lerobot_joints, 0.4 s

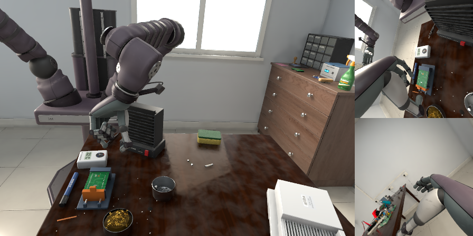R joints 3 26 -26 129 -47 -69 90, 634 -290 178, 56 82 -13, 83 -56 10, 114, tips 15 -24 137, 21 109 141, 4 109 141, -13 110 136, -28 111 118. L joints 30 43 56 77 -26 78 -111, 655 211 144, 36 -1 -93, 60 77 22, 33, tips 15 -8 127, 15 -76 127, 7 -35 79, -9 -32 70, -22 -32 62. Torso joints 392. Camera 1174 310 486, -90 11 -42, 9 99 6
{"right_j1.pos": 2.6, "right_j2.pos": 25.5, "right_j3.pos": -25.8, "right_j4.pos": 128.6, "right_j5.pos": -47.5, "right_j6.pos": -68.7, "right_j7.pos": 90.0, "right_grip.pos": 100, "right_thumb_x.pos": 15.1, "right_thumb_y.pos": -24.4, "right_thumb_z.pos": 137.4, "right_index_x.pos": 21.1, "right_index_y.pos": 109.2, "right_index_z.pos": 140.6, "right_middle_x.pos": 3.9, "right_middle_y.pos": 109.5, "right_middle_z.pos": 140.5, "right_ring_x.pos": -12.6, "right_ring_y.pos": 110.0, "right_ring_z.pos": 135.9, "right_little_x.pos": -28.1, "right_little_y.pos": 111.1, "right_little_z.pos": 118.1, "left_j1.pos": 30.2, "left_j2.pos": 42.9, "left_j3.pos": 55.6, "left_j4.pos": 77.4, "left_j5.pos": -25.9, "left_j6.pos": 78.3, "left_j7.pos": -111.3, "left_grip.pos": 29, "left_thumb_x.pos": 15.4, "left_thumb_y.pos": -7.7, "left_thumb_z.pos": 126.6, "left_index_x.pos": 15.3, "left_index_y.pos": -76.5, "left_index_z.pos": 126.9, "left_middle_x.pos": 7.0, "left_middle_y.pos": -35.2, "left_middle_z.pos": 79.4, "left_ring_x.pos": -8.6, "left_ring_y.pos": -32.4, "left_ring_z.pos": 70.1, "left_little_x.pos": -22.3, "left_little_y.pos": -31.8, "left_little_z.pos": 62.2, "t1.pos": 392.2}

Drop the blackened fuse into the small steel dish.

{"right_j1.pos": 2.6, "right_j2.pos": 25.5, "right_j3.pos": -25.8, "right_j4.pos": 128.6, "right_j5.pos": -47.5, "right_j6.pos": -68.8, "right_j7.pos": 90.1, "right_grip.pos": 100, "right_thumb_x.pos": 15.1, "right_thumb_y.pos": -24.4, "right_thumb_z.pos": 137.4, "right_index_x.pos": 21.1, "right_index_y.pos": 109.2, "right_index_z.pos": 140.6, "right_middle_x.pos": 3.9, "right_middle_y.pos": 109.5, "right_middle_z.pos": 140.5, "right_ring_x.pos": -12.6, "right_ring_y.pos": 110.0, "right_ring_z.pos": 135.9, "right_little_x.pos": -28.1, "right_little_y.pos": 111.1, "right_little_z.pos": 118.2, "left_j1.pos": 27.3, "left_j2.pos": 41.7, "left_j3.pos": 54.5, "left_j4.pos": 79.0, "left_j5.pos": -27.0, "left_j6.pos": 78.1, "left_j7.pos": -107.4, "left_grip.pos": 29, "left_thumb_x.pos": 15.4, "left_thumb_y.pos": -7.6, "left_thumb_z.pos": 126.6, "left_index_x.pos": 15.7, "left_index_y.pos": -76.4, "left_index_z.pos": 127.1, "left_middle_x.pos": 7.0, "left_middle_y.pos": -35.2, "left_middle_z.pos": 79.2, "left_ring_x.pos": -8.6, "left_ring_y.pos": -32.4, "left_ring_z.pos": 70.2, "left_little_x.pos": -22.3, "left_little_y.pos": -31.8, "left_little_z.pos": 62.3, "t1.pos": 392.2}
